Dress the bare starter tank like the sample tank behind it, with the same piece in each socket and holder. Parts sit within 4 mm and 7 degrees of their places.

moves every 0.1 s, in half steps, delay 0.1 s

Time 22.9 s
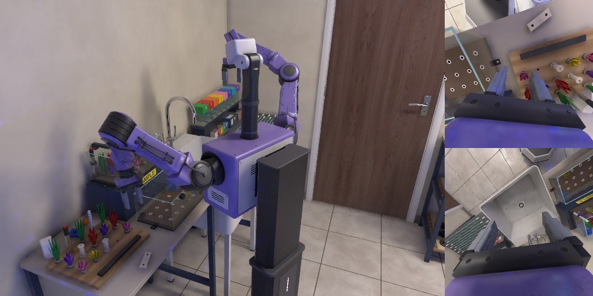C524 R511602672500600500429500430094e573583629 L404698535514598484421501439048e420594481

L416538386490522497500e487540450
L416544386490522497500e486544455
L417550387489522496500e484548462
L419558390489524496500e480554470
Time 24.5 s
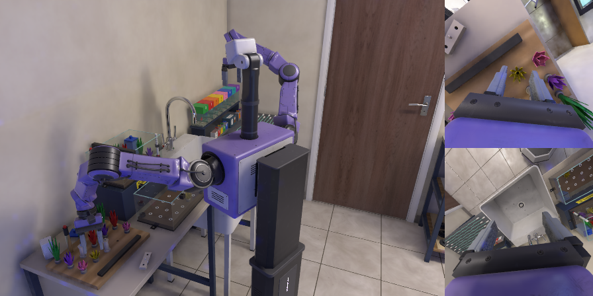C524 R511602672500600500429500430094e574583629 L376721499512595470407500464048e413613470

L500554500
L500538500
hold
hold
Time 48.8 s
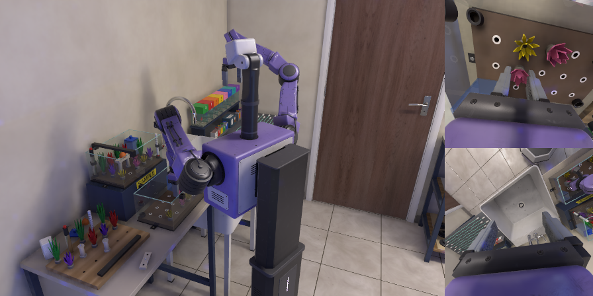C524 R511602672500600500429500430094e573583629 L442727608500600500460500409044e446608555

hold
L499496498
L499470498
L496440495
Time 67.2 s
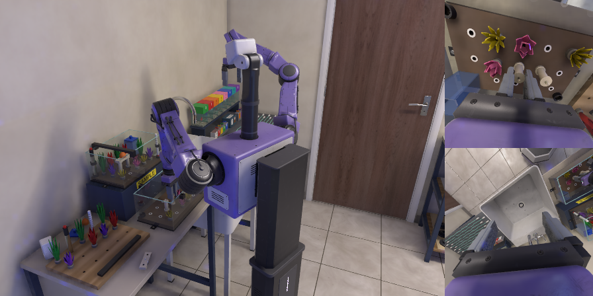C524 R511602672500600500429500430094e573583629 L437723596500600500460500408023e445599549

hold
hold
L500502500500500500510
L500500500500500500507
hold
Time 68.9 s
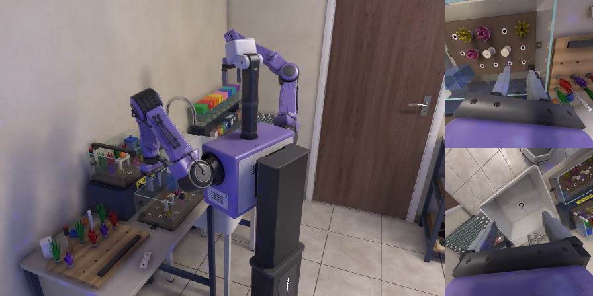C524 R511602672500600500429500430094e573583629 L417697572502600499433501426036e434582516

L413482385496534498500e459506390
L411488387496534498505e459514390
L410494385496536498500
L410500385496534498503
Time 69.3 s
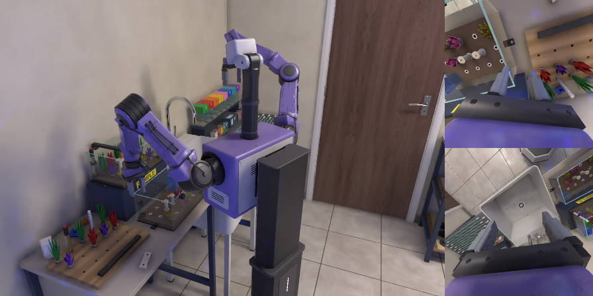C524 R511602672500600500429500430094e573583629 L405694556503600497421501439041e429583502

L410504385496534498500
L410506385494534499500e479534410
L410510385496534501500e483540415
L410514385496534501504e484542419
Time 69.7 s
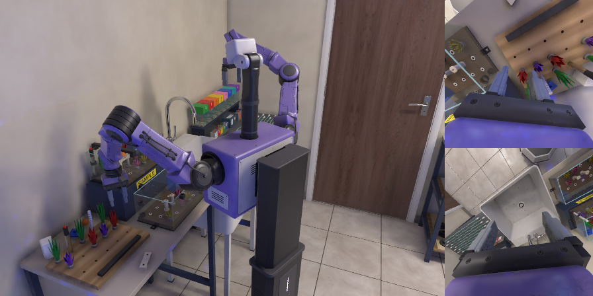C524 R511602672500600500429500430094e574583629 L388694536503600495409501458044e424589482

L410518385496534501500e487546427
L410520385494534499500e488548434
L410526385494536499500e487552440
L411530387496536501500
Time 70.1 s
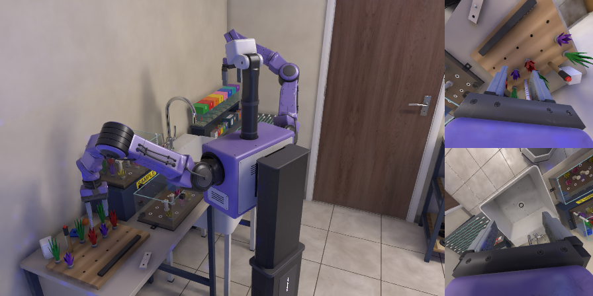C524 R511602672500600500429500430094e573583629 L375697520502600494403501474048e422595473

L413538388496536501500e485542471
L415546391496538501500e482534493
L419558396494540502500
L433568415494536502500
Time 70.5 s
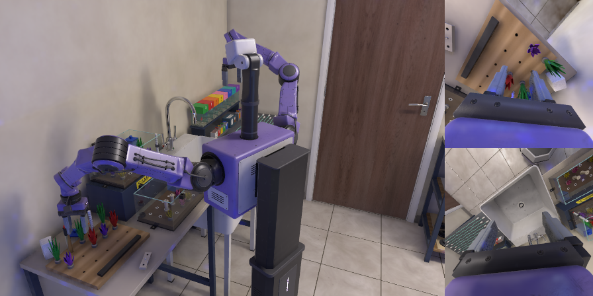C524 R511602672500600500429500430094e573583629 L359704500501600491400501498048e418605467

L456574443496526501500
L477562467
L491540484498506501500
hold
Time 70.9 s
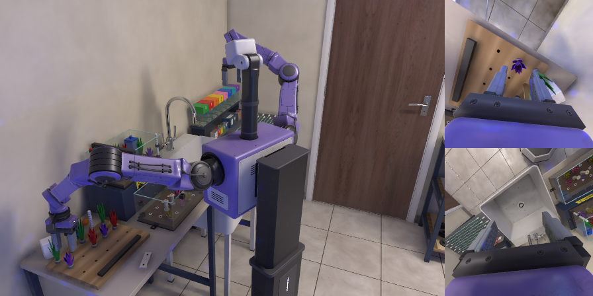C524 R511602671500600500429500430094e573583628 L354715493500599490400501509048e415612466

hold
hold
hold
L500520497
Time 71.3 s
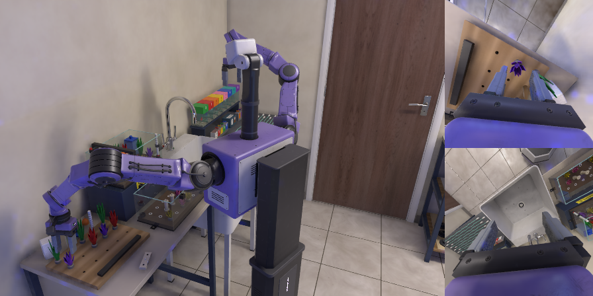C524 R511602672500600500429500430094e573583628 L353715493499599490400500509048e415613466

L502540496500502500500
L503552498
L502550499
L500536500
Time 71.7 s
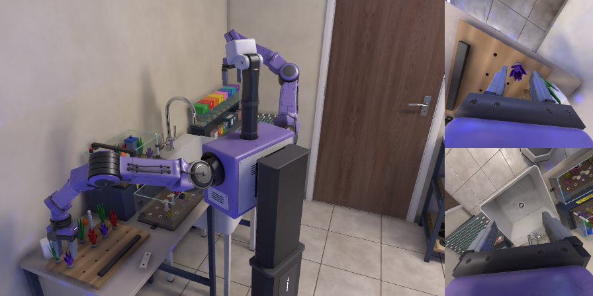C524 R511602672500600500429500430094e573583628 L354721492499599489401500510048e413615467

hold
L500506500
hold
hold
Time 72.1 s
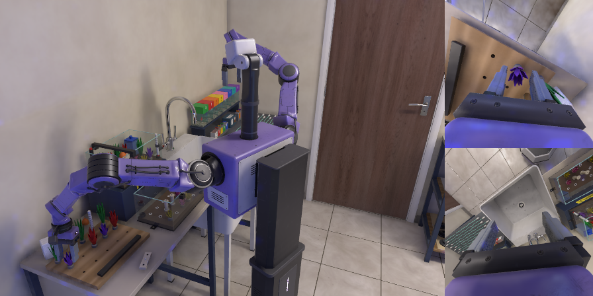C524 R511602672500600500429500430094e573583628 L354725492499599490401500510048e412618467

L500500500500500500485
hold
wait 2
L500494500
L500470500e509488488
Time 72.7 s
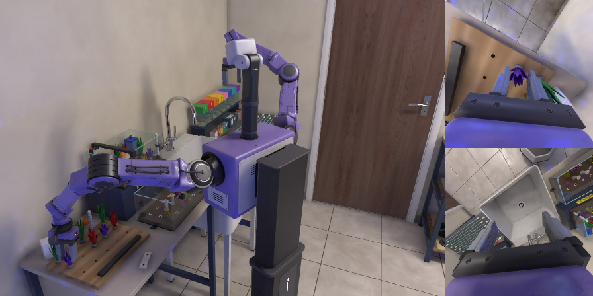C524 R511602672500600500429500430094e573583628 L354725492499599490401500510037e412618467

L501438502
L509404508
L520384520
L539384541e540396533
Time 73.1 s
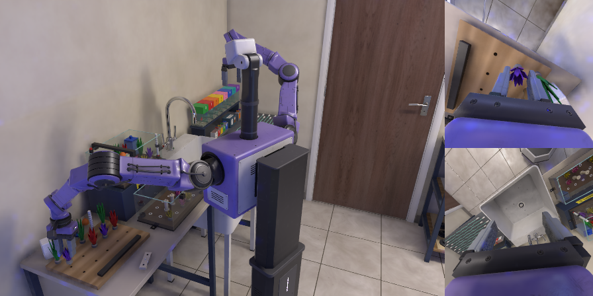C524 R511602672500600500429500430094e573583629 L354717493499599490401500510037e415613466

L557394562e544388555
L572410578e548386574
L582422588
L589432593
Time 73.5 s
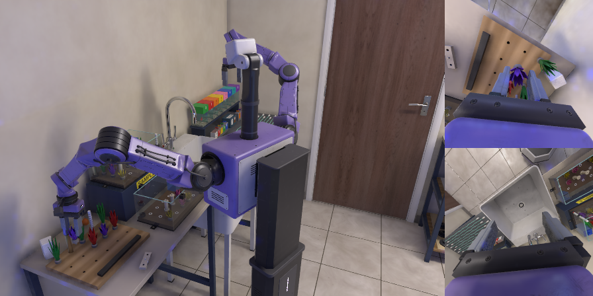C524 R511602672500600500429500430094e573583629 L363697503498599489401500511037e424592475

L591440597
L592446598
L593452600
L596458603
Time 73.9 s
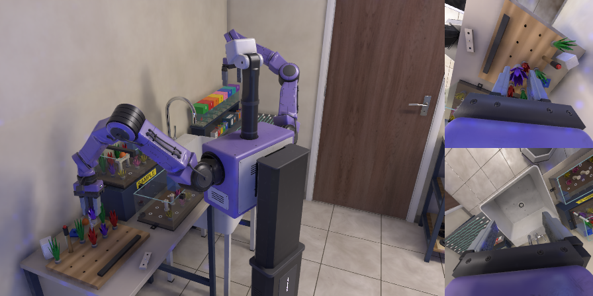C524 R511602672500600500429500430094e573583629 L378687519498599489401500510037e432581483

L597464605e538466547
L598472606e535472549
L598478606e533476553
L601488607e524484555
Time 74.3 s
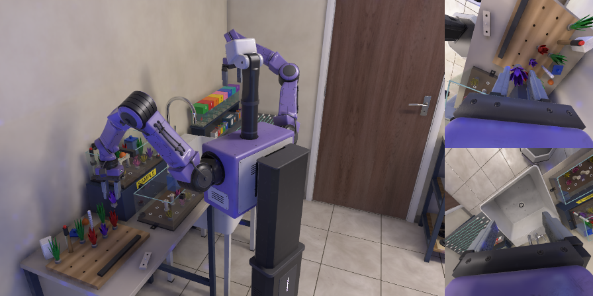C524 R511602672500600500429500430094e573583629 L391681533498599489401500510037e437577489

L602498608e518488559
L599512608e512494569
L598526606502500499500e512500582
L593548600
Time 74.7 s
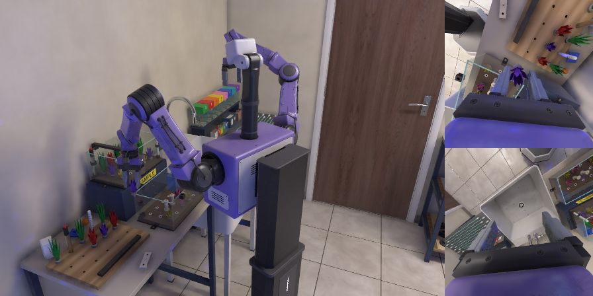C524 R511602672500600500429500430094e574583629 L409680553498599489401499510037e442574503

L586572590
L567598572
L550620552
L531634531
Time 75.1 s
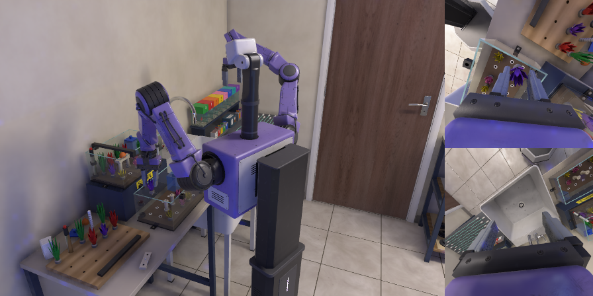C524 R511602672500600500429500430094e574583629 L421690566498599489401499510037e442577516

L518638517
L509624506
L504600502
L503564500
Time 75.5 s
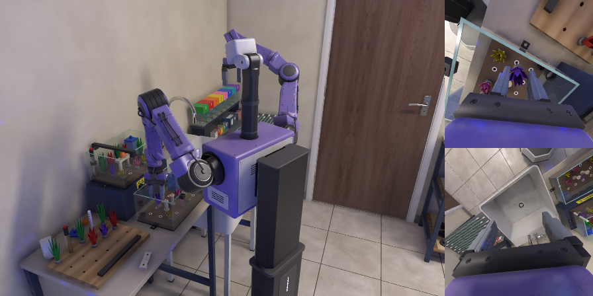C524 R511602672500600500429500430094e574583629 L425714570499599489400500510037e438589534

hold
hold
hold
hold
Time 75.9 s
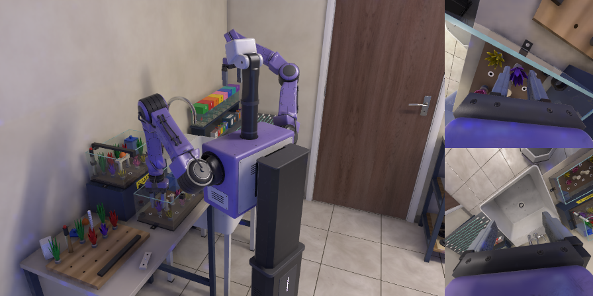C524 R511602672500600500429500430094e574583629 L425719570499599490401500510037e437591536

hold
L503502500
L504506499
L504510499
L503512500
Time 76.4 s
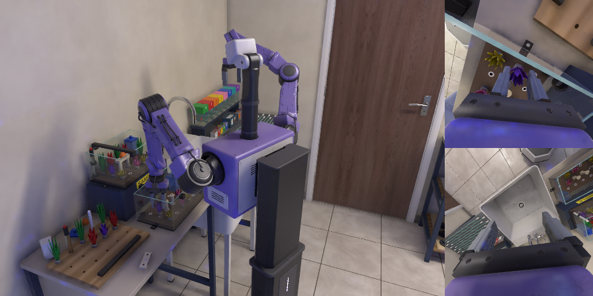C524 R511602672500600500429500430094e574583629 L425720570499599489401500510037e437592536

L501512502
L500512500
L500514500
L500514500
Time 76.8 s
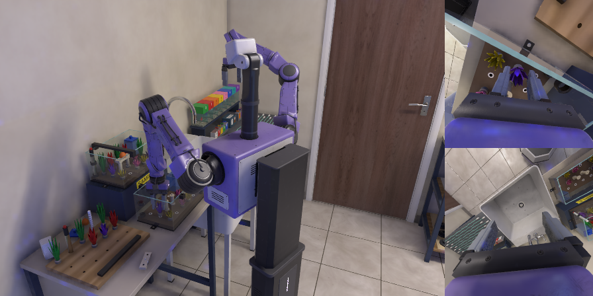C524 R511602672500600500429500430094e574583629 L425722570499599490400500510037e437593538

L500510500
hold
hold
hold
